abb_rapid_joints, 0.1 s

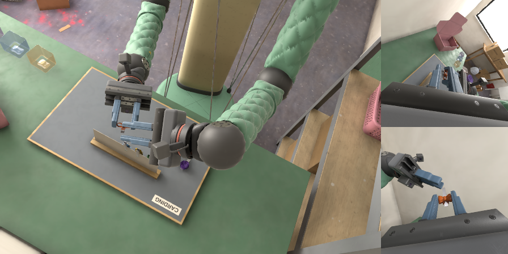R joints -9 5 -1 123 -139 7 -38, 700 -233 1123, 94 13 30, 12 -99 5, 32. L joints 33 -6 -23 94 67 -93 161, 740 -212 1162, -17 -87 -47, -88 -9 47, 18. Torso joints 887. Camera 1019 -132 1749, -48 7 -87, -15 97 16
T_ROB_R: MoveAbsJ [-8.7,4.6,-0.9,122.5,-138.8,7.2,-37.9], vmax, fine, tool0;
T_ROB_R: g_MoveTo 31.5;
T_ROB_L: MoveAbsJ [32.6,-6.3,-23.4,93.5,66.6,-92.9,161.0], vmax, fine, tool0;
T_ROB_L: g_MoveTo 17.6;
Set_torso [887.2];

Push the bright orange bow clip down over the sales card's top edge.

T_ROB_R: g_MoveTo 26.6;
T_ROB_L: MoveAbsJ [31.9,-6.8,-24.1,93.2,65.8,-92.1,160.5], vmax, fine, tool0;
